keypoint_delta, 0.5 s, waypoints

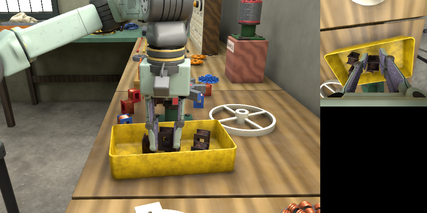R 9 257 466, 0 100 0, -99 0 10, 29. Base. Camera 328, 0 38 92, 100 1 0

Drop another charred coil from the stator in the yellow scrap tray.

R499532499491500501509500500
